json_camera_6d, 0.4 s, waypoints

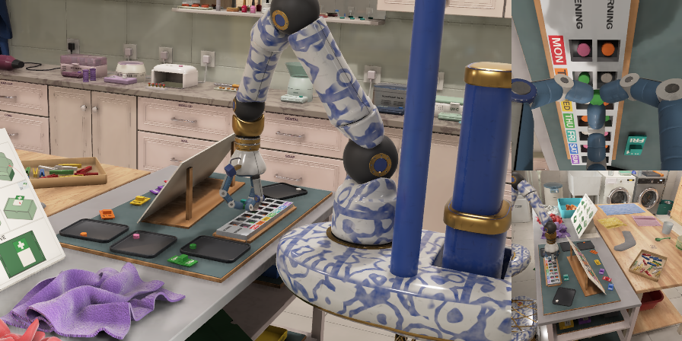R -25 93 1755, -4 97 24, -59 -22 78, 9, tips 0 -12 131, 11 6 131, -11 6 131. Base. Camera 608, 4 -96 -26
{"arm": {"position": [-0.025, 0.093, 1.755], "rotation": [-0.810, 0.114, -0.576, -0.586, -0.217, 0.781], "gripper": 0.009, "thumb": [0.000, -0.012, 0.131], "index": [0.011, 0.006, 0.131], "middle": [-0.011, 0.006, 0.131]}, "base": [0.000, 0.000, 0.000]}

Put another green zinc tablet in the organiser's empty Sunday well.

{"arm": {"position": [0.036, 0.070, 1.861], "rotation": [-0.810, 0.115, -0.575, -0.585, -0.226, 0.779], "gripper": 0.000, "thumb": [0.000, -0.007, 0.127], "index": [0.002, 0.001, 0.125], "middle": [-0.002, 0.001, 0.125]}, "base": [0.000, 0.000, 0.000]}
